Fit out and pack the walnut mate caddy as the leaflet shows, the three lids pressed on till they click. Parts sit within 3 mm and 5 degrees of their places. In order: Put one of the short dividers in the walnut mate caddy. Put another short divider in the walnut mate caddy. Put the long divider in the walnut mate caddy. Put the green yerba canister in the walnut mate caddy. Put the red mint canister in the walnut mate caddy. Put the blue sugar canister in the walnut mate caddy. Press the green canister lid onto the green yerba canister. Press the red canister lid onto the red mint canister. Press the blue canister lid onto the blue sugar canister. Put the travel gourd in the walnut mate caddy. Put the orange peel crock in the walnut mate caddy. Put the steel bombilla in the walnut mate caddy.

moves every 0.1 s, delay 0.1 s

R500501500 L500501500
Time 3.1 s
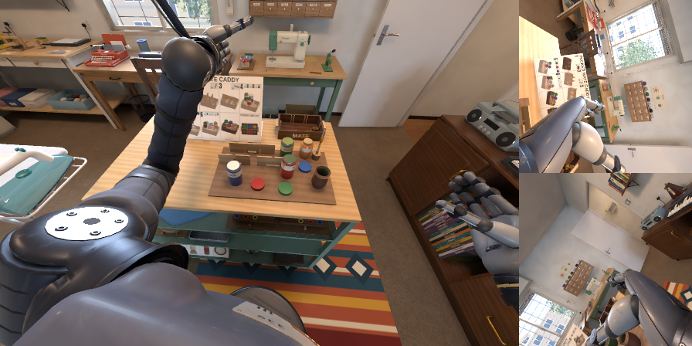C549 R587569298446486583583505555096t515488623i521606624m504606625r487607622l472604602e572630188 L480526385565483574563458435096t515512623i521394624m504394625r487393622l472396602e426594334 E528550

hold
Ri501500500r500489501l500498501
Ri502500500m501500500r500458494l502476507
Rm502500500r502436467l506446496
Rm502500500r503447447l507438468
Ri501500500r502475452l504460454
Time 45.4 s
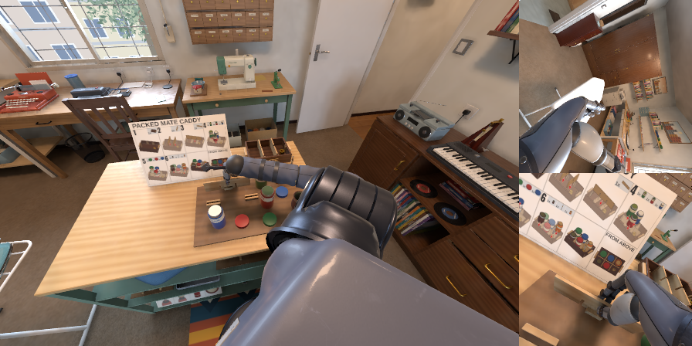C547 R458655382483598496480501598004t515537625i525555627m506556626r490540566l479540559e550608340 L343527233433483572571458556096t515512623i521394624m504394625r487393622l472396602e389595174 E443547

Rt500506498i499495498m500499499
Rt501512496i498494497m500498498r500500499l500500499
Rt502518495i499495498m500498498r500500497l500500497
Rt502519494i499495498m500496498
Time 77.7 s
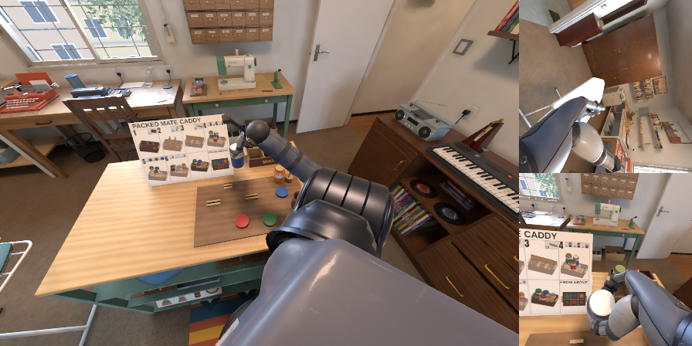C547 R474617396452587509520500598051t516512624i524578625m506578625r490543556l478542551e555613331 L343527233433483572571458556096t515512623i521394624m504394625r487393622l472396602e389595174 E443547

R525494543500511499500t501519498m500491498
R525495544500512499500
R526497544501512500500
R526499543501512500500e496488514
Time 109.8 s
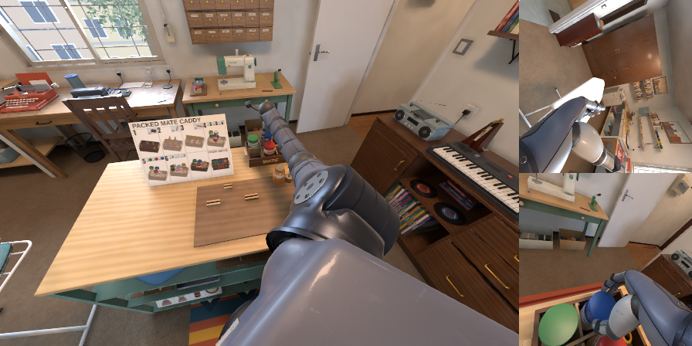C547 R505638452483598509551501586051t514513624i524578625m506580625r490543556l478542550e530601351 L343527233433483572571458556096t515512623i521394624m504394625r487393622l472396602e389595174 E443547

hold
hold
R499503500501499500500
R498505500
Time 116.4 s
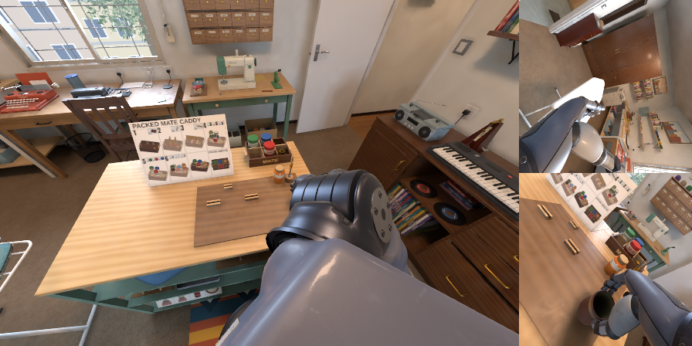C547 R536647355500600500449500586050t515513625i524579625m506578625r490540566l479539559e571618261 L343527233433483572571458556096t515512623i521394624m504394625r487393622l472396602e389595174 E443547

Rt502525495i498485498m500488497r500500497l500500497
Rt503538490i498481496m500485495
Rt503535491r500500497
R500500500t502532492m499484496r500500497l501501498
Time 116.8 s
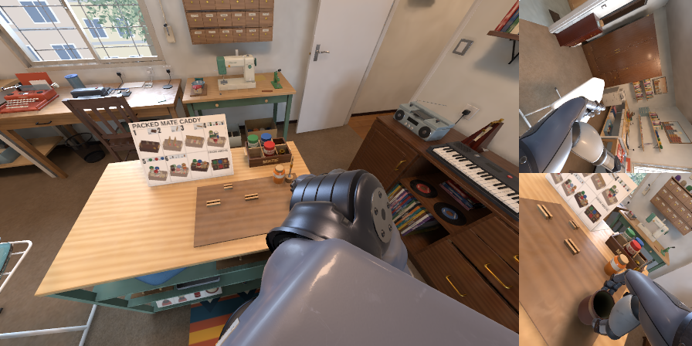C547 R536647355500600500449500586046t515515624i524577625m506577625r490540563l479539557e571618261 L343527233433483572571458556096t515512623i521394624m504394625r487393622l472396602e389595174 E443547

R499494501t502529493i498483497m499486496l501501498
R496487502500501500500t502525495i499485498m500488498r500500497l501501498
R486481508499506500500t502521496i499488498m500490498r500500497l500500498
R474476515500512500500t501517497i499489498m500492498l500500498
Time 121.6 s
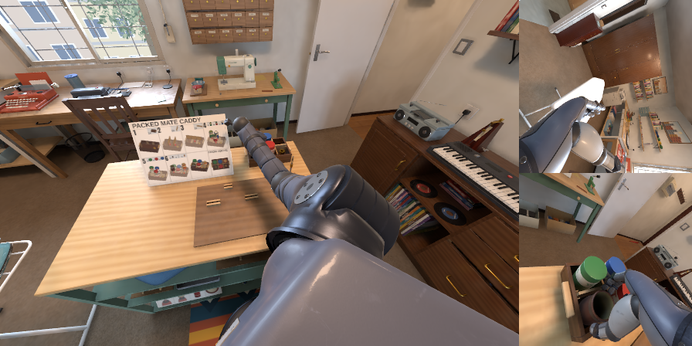C547 R490647430502600500559499581065t515505624i524586626m506586625r490542558l478541553e516614341 L343527233433483572571458556096t515512623i521394624m504394625r487393622l472396602e389595174 E443547

R500500500r500500504l500500502
R500494500r500500502
R500487499500499500500t500501500r500500502l500500502
R502482497501496500500r500500502
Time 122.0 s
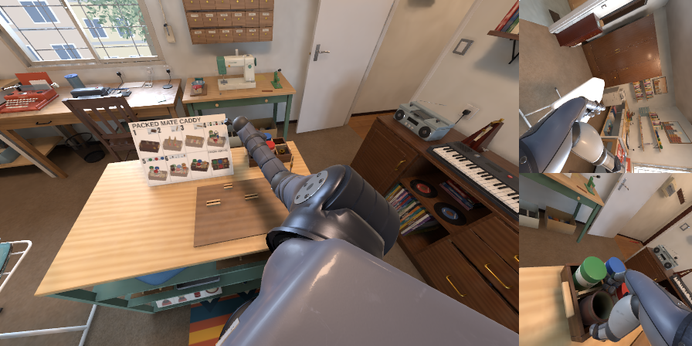C547 R490646430502600500558499581068t515505624i524588626m506588625r490541563l478540556e516613341 L343527233433483572571458556096t515512623i521394624m504394625r487393622l472396602e389595174 E443547

R505479495501493501500t500499500i499502500m500502500r500500502l500500502
R507482492501490502500t500498500r500499501
R508487491501487502500r500499501e524503496
R509492490500485502500i500501500
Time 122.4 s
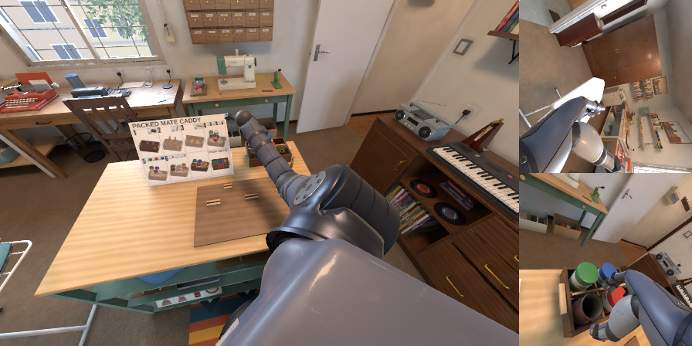C547 R492637428500600502550499587069t515505624i524589626m506589625r490541566l478540559e521615341 L343527233433483572571458556096t515512623i521394624m504394625r487393622l472396602e389595174 E443547

R510493488500484502500l501499501
R511495486500483502500
R512495486501482502500
R513497485501481503500
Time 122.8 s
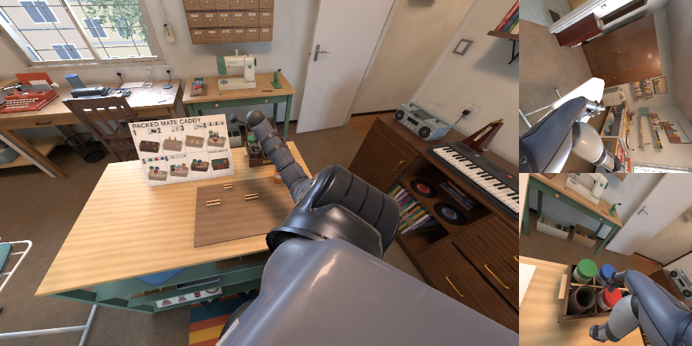C547 R496634423497600502528499596071t515504624i523590626m506590625r490540566l479539560e533617336 L343527233433483572571458556096t515512623i521394624m504394625r487393622l472396602e389595174 E443547

R513499485500481503500
R513500485499482503500
R513500485499482503500
R513502485500482503500
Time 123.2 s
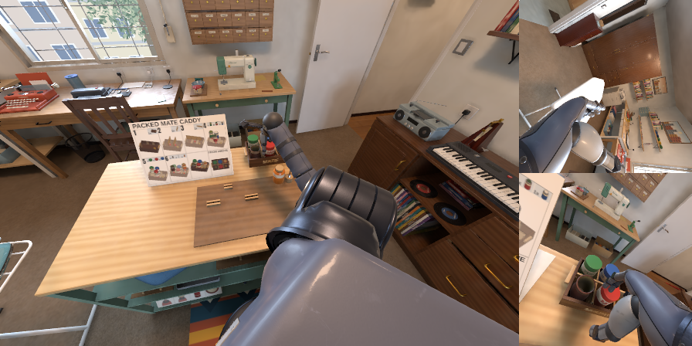C547 R500633417493600501503499600071t515504624i523590626m506590625r490540566l479539560e545619330 L343527233433483572571458556096t515512623i521394624m504394625r487393622l472396602e389595174 E443547

R513503485500482502500
R513503485499482502500
R513503485498481503500
R512504485498481503500
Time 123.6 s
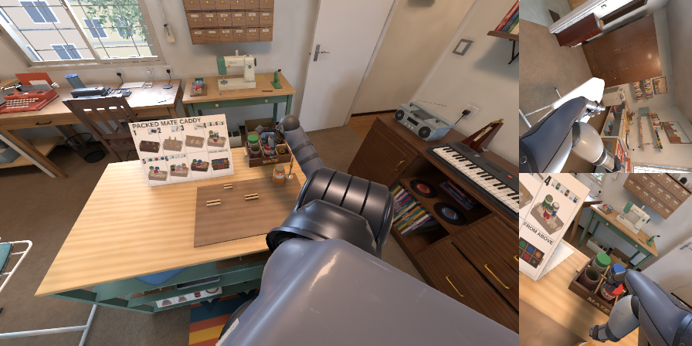C547 R506633410490599499475499597071t515504624i523590626m506590625r490540566l479539560e555619324 L343527233433483572571458556096t515512623i521394624m504394625r487393622l472396602e389595174 E443547

R512504485499482502500
R512505486499482502500
R512505486498482502500
R512505486498482502500
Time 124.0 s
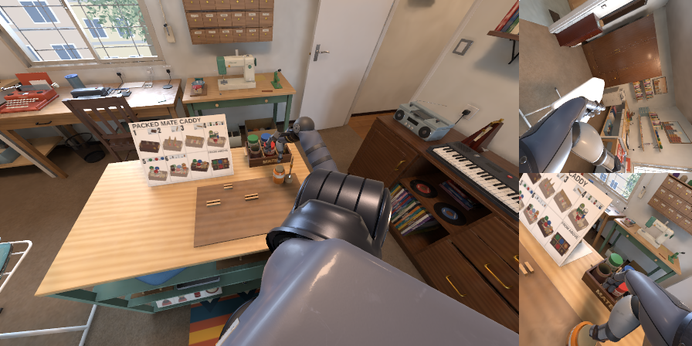C547 R512634402487599493446499584071t515504624i523590626m506590625r490540566l479539560e561618319 L343527233433483572571458556096t515512623i521394624m504394625r487393622l472396602e389595174 E443547

R511505487498481502500
R510506489498482502500
R508505491498485501500
R506504493498489501500
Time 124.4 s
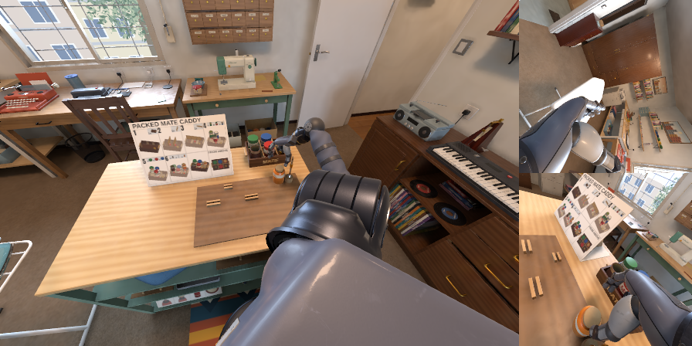C547 R517636397487598486425499566071t515504624i523590626m506590625r490540566l479539560e565616318 L343527233433483572571458556096t515512623i521394624m504394625r487393622l472396602e389595174 E443547

R504504495499493500500
hold
hold
hold
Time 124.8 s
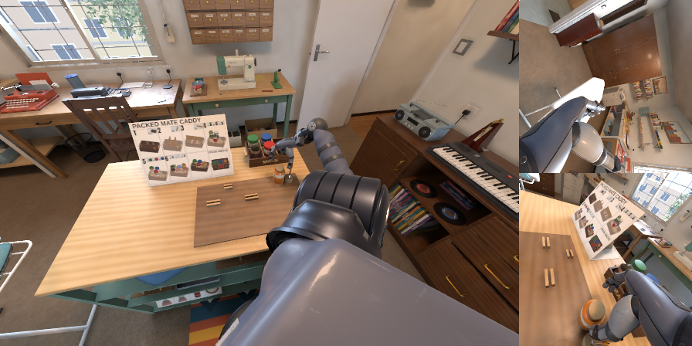C547 R519637394488598484418500557071t515504624i523590626m506590625r490540566l479539560e567615319 L343527233433483572571458556096t515512623i521394624m504394625r487393622l472396602e389595174 E443547

R500506500499500500500
R500511500
R500518500
R500523500
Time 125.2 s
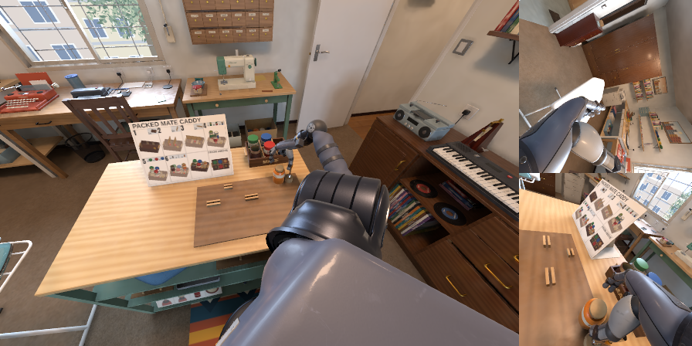C547 R519640394488598483417500556071t515504624i523590626m506590625r490540566l479539560e566615319 L343527233433483572571458556096t515512623i521394624m504394625r487393622l472396602e389595174 E443547

R500522500
R500518500t500504500i500497500m500496500
R500513500500500500500t500512500i500489500m500488500
R500510500i500489500m500488500
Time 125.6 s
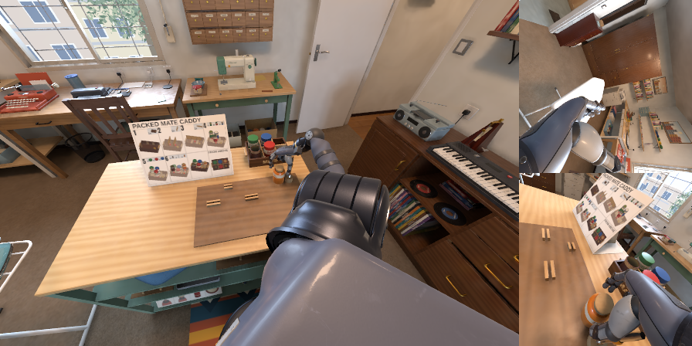C547 R519649394488598482417500556068t515505624i523588626m506588625r490540566l479539560e565617317 L343527233433483572571458556096t515512623i521394624m504394625r487393622l472396602e389595174 E443547

Rt500505500i500494500m500498500
Rt500507499m500498499r500500499l500500499
Rt501521497i499493499m500492498r500500497l500500498
Rt503534492i499485498m500484496l501500497
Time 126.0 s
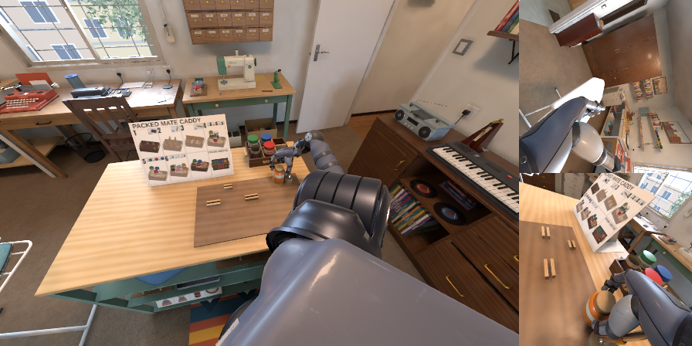C547 R519650394488598482417500557052t515514624i524581626m506580625r490540566l479539559e564618316 L343527233433483572571458556096t515512623i521394624m504394625r487393622l472396602e389595174 E443547

Rt503533492i499483498m500484496r500500497
Rt503535490i499480496m499480495r500500497l501501497
Rt502531492i498482497m499482496r500500497
R500495500t502527493i498484497m499485496r500500497l500500498
R500487501t501523495i498488498m500488497r500500497l500500498
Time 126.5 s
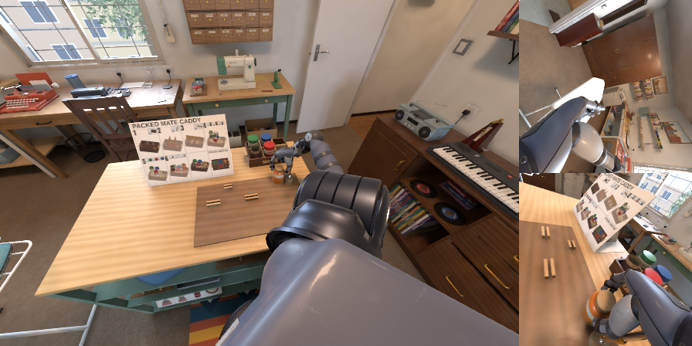C547 R519650394488598482418500557048t515516624i524579625m506579625r490540562l479539556e564618316 L343527233433483572571458556096t515512623i521394624m504394625r487393622l472396602e389595174 E443547

R500474504500503500500t501519497i499491499m500490498l500500498
R501464507500507500500t501516498i499492499m501492499r500501497l500501498
R502462513500512500500t500514498i500493499m501493499l500501498
R502466518500516500500t500513498i500494499
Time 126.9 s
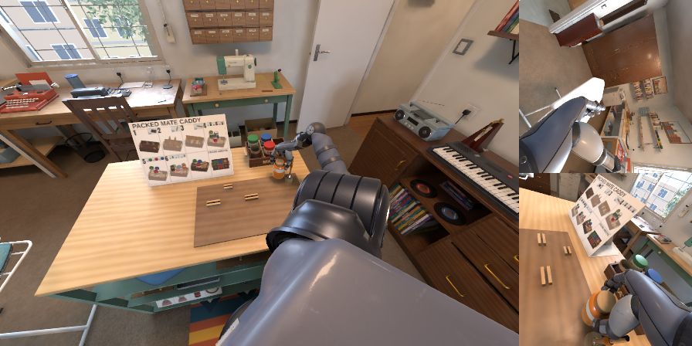C547 R519640396487598483420500561049t515515624i524579625m506578625r490540558l479540553e566615319 L343527233433483572571458556096t515512623i521394624m504394625r487393622l472396602e389595174 E443547

R501472522500518500500r499501499l500501499
R502478523500518500500t501516498i499492499m500492498
R502483523500518500500t501519497i499491499m499491498r499501499l500501499
R502486523501518499500t502521497i498490499m499490498r500502499
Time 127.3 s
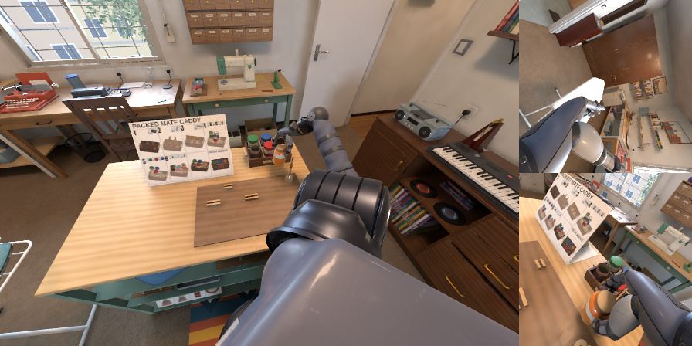C547 R519628404484598486436500577050t515514624i524579625m507578625r490541557l478541551e565612324 L343527233433483572571458556096t515512623i521394624m504394625r487393622l472396602e389595174 E443547

R502488524501518499500
R502490524501517500500
R502492524500517500500
R502494525500518499500t501519497
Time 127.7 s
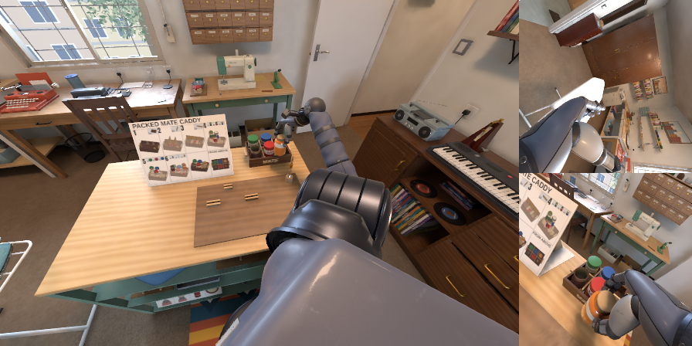C547 R520621416481598492462500593049t515515624i523579625m506578625r490543556l478542551e563609330 L343527233433483572571458556096t515512623i521394624m504394625r487393622l472396602e389595174 E443547

R502495525501518499500
R502496524501518499500
R501498524500518500500
R501499525500518500500
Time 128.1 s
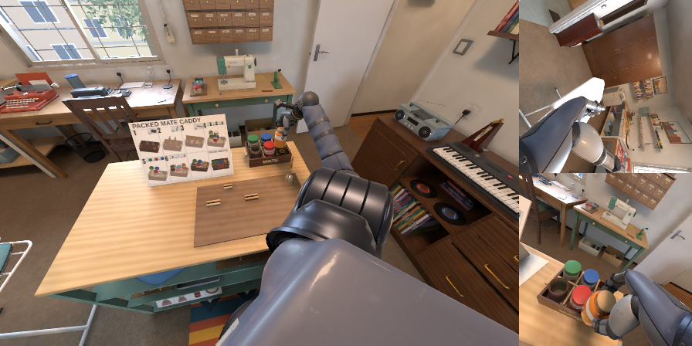C547 R521619426481598497485501599049t515515624i523579625m506578625r490543556l478542551e560606336 L343527233433483572571458556096t515512623i521394624m504394625r487393622l472396602e389595174 E443547

R501501524500517499500
R502501524501517499500
R502503523501518499500
R501504523500518499500t500518497i500491499m501491498
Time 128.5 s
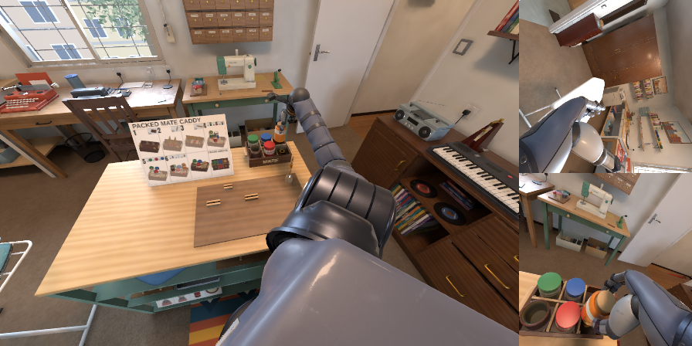C547 R522619438481598502516501599049t515515624i523579625m506578625r490543556l478542551e555602343 L343527233433483572571458556096t515512623i521394624m504394625r487393622l472396602e389595174 E443547

R501507523500518500500
R501508522501518500500
R501510519500517499500
R501512517500515499500
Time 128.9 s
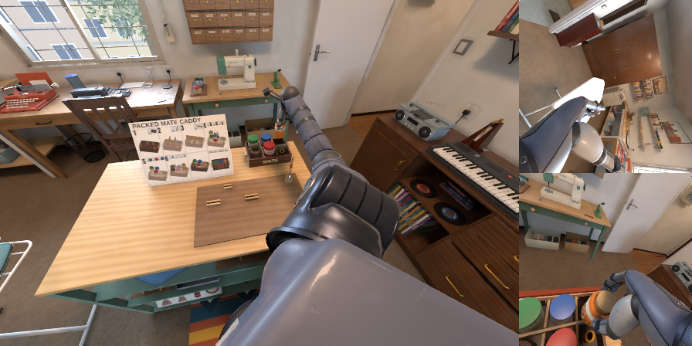C547 R523622449483598507542501591049t515515624i524579625m507579625r490543556l478542551e547597349 L343527233433483572571458556096t515512623i521394624m504394625r487393622l472396602e389595174 E443547

R501515513501512500500
R500517508501508500500
R500517504500504499500
R500514501
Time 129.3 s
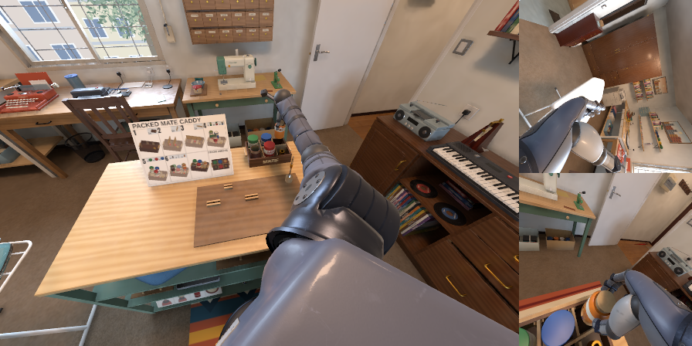C547 R523628455485598510558501581049t515515624i524579625m507579625r490543556l478542551e539595353 L343527233433483572571458556096t515512623i521394624m504394625r487393622l472396602e389595174 E443547

R500509499
Rt501517497
hold
hold
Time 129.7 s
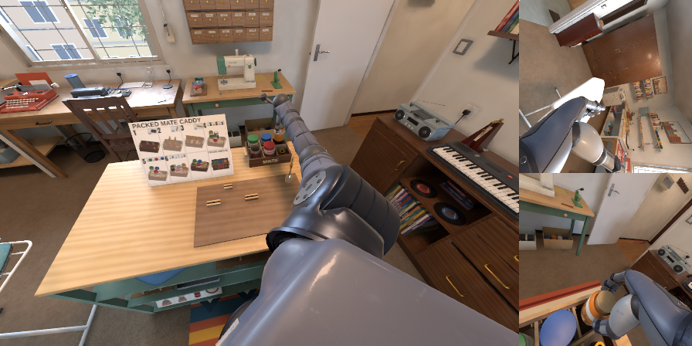C547 R523632455486598510559500581049t515515624i524579625m507579625r490543556l478542551e538596353 L343527233433483572571458556096t515512623i521394624m504394625r487393622l472396602e389595174 E443547

R500507499
R500515498500501501500t502519497i498491499
R500523498
R500528500500500500500
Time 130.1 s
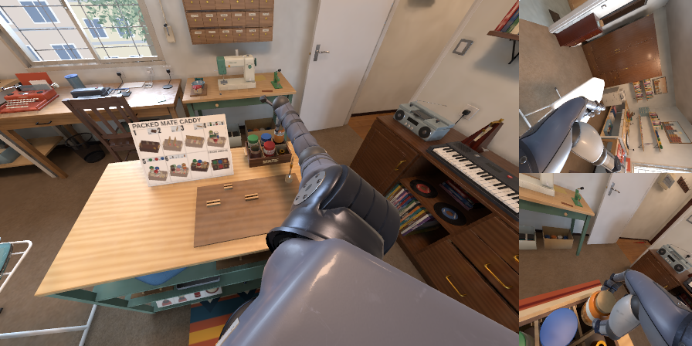C547 R523635455485598510559501580049t515515624i524579625m507578625r490543556l478542551e538597352 L343527233433483572571458556096t515512623i521394624m504394625r487393622l472396602e389595174 E443547

R500529500
R500526500m500490497
R500519500
R500512500
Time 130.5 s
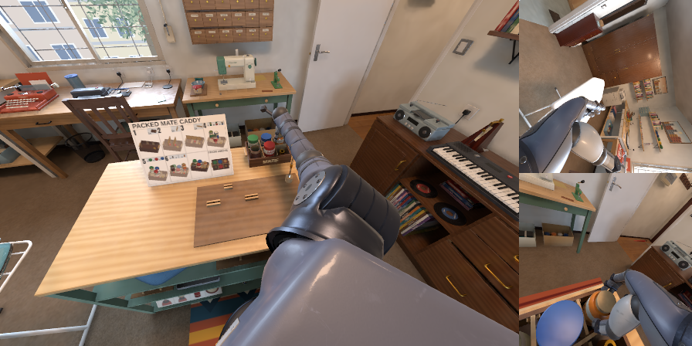C547 R523647455485598510559501580049t515515624i524579625m507578625r490543556l478542551e536600351 L343527233433483572571458556096t515512623i521394624m504394625r487393622l472396602e389595174 E443547

R500505499t501520497i499490499
Rt501521497
hold
hold
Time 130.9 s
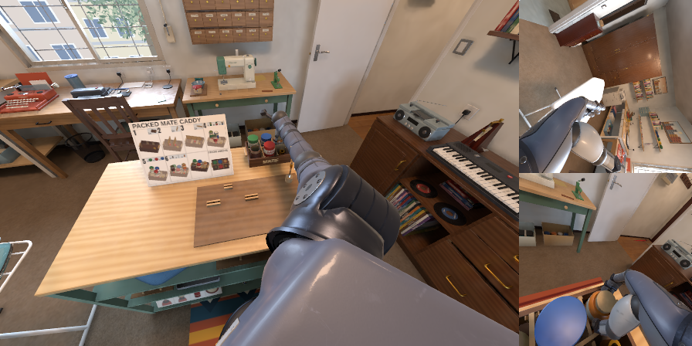C547 R523650455485598510559501580049t515514625i524579626m507578625r490543556l478542551e535600351 L343527233433483572571458556096t515512623i521394624m504394625r487393622l472396602e389595174 E443547

R500501500t501511499i499495500m500495499
Rt500500499i500499500m500499500
Rt500498500i500502500m500501500
Rt500497500i500503500m500503500
Rt500497500i500504500m500504500
Rt500494500i500507500m500507500r500499502l500499501
Rt500495500i500505500r500497503l501497503
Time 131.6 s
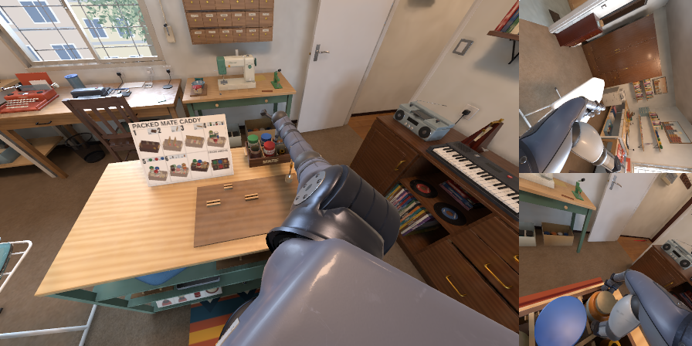C547 R523650455485598510559501580057t515510624i524583626m507582625r490543556l478542551e535600351 L343527233433483572571458556096t515512623i521394624m504394625r487393622l472396602e389595174 E443547

Rt500497500r500499505l501498505
Rr500499503
Rr500501505l500500503
R500498500r500499505l500501503
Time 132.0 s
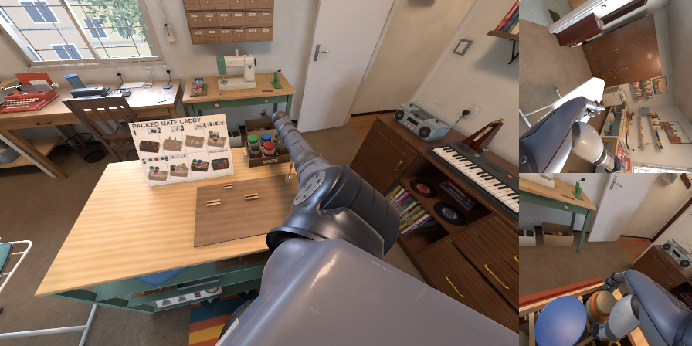C547 R523650455485598510559501580065t515506624i524587626m507586625r490541561l479539555e535600351 L343527233433483572571458556096t515512623i521394624m504394625r487393622l472396602e389595174 E443547

R500492500r500499505l500500503
R500482500
R500470498500500501500
R501467491l500500501
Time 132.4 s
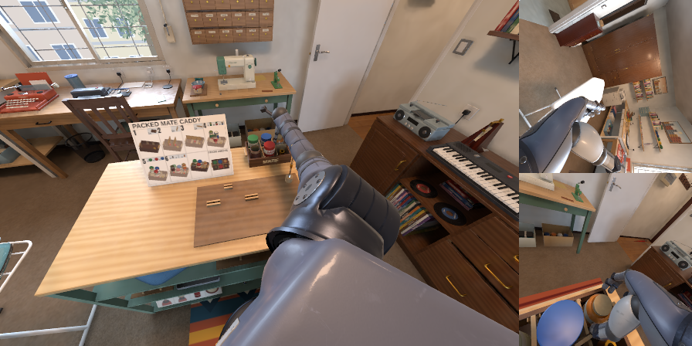C547 R523646455485598510559501580065t515506624i524587626m507586625r490540566l478540558e536600351 L343527233433483572571458556096t515512623i521394624m504394625r487393622l472396602e389595174 E443547

R503471480500500500500
R504481476
R503491481
R501498489e511502495
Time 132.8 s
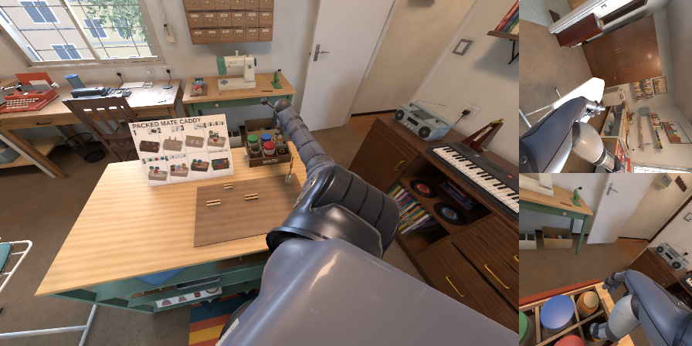C547 R524633447485598511560500580065t515506624i524587626m507586625r490540566l478539559e544602348 L343527233433483572571458556096t515512623i521394624m504394625r487393622l472396602e389595174 E443547

R500500496
R500501499
hold
hold
hold
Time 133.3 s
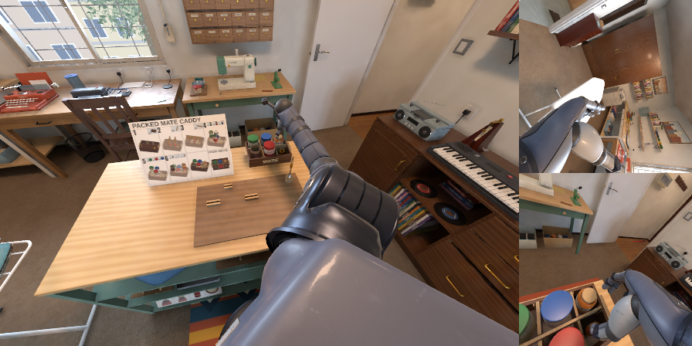C547 R524632445485598510559501580065t515506624i524587626m507586625r490540566l478540559e547602346 L343527233433483572571458556096t515512623i521394624m504394625r487393622l472396602e389595174 E443547

R500501500
Rt500498500i499503500m499495499
Rt500493500i497509500m498479490
Rt500486500i494514500m499464472
Rt500484499i494513499m500464460
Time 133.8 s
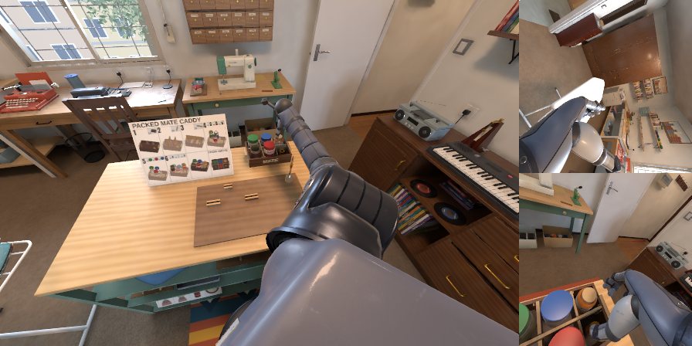C547 R524632445485598510559501580065t515504624i523590626m506579623r490540566l478540559e547602346 L343527233433483572571458556096t515512623i521394624m504394625r487393622l472396602e389595174 E443547

Rt500488498i494510497m503478461
Rm502492477
Ri498503499m500497492
Rm500500496
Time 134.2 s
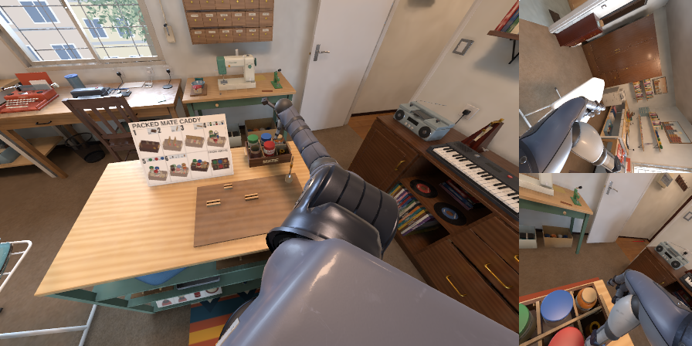C547 R524632445485598510559501580069t515489623i516602625m506544578r490540566l478540559e547602346 L343527233433483572571458556096t515512623i521394624m504394625r487393622l472396602e389595174 E443547

hold
hold
hold
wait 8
R500495498t500513502i500493502
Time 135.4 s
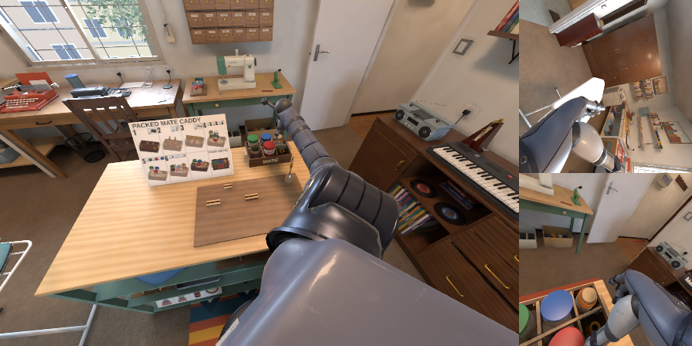C547 R524632445485598510559501580071t515488623i515605624m506544574r490540566l478540559e547602346 L343527233433483572571458556096t515512623i521394624m504394625r487393622l472396602e389595174 E443547

R501487495501501501500t500518502i500488502
R503479484502503503500t500516501i500488501
R505475470503505504500t500511500i500493499
R507477458505507506500t500511500i500498498
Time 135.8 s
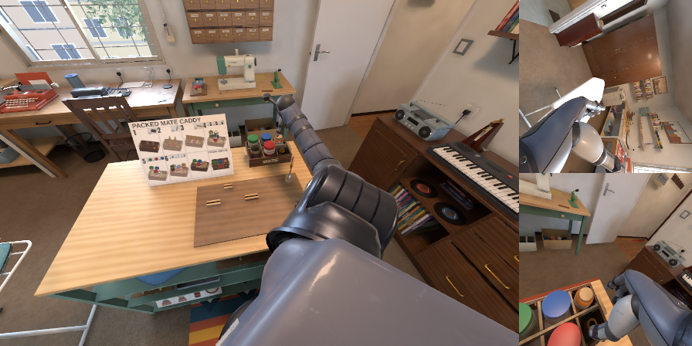C547 R525626442483598512561501579050t515503625i515592627m506544574r490540566l478540559e549603344 L343527233433483572571458556096t515512623i521394624m504394625r487393622l472396602e389595174 E443547

R508481451506507506500t500514500i500494499
R509487447506508506500t500513500i500490500
R510491446505508506500t500510500i500489500
R510497445506508507500t500509500i500489500
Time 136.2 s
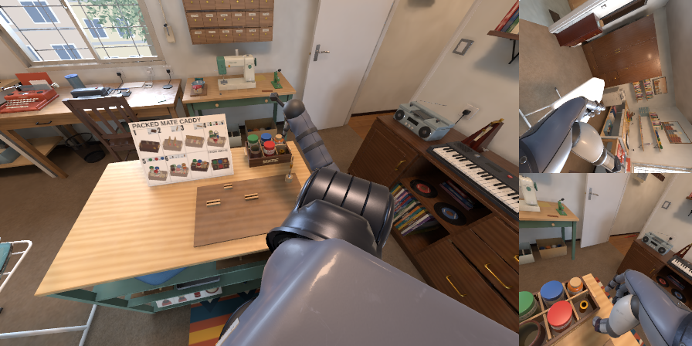C547 R528617419475594525570500571029t515519625i515583626m506544574r490540566l478540559e556614331 L343527233433483572571458556096t515512623i521394624m504394625r487393622l472396602e389595174 E443547

R509504446506508506500i500488500e506524453
R508512452506508505500t500502500i500489500e504521451
R506519461505507505500t500502500i500494500e500518452
R503527477503504503500t500503499i500496499e498513460
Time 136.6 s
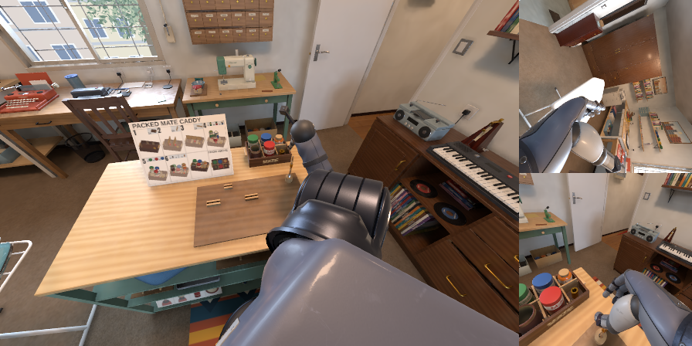C547 R532618400472589536578500563017t515525625i515571626m506544574r490540566l478540559e558625310 L343527233433483572571458556096t515512623i521394624m504394625r487393622l472396602e389595175 E443547

R501531491t501510498i501492498m500500498r500500498l501500499e498507472
R500527498t500500499i500499500m499500500r499500500l501500500e499504483
R500519499t500498500m500500501r500500501e499503490
R501510499r500500501e500501496
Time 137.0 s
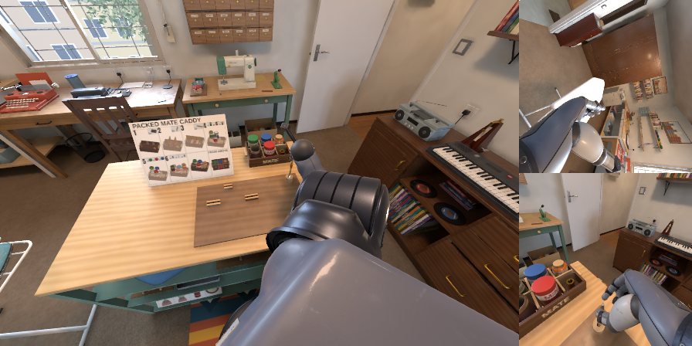C547 R533629393471587539580500560007t516531623i516564625m506544573r490540565l479540559e557629296 L343527233433483572571458556096t515512623i521394624m504394625r487393622l472396602e389595174 E443547

R500504500
hold
hold
R500506500
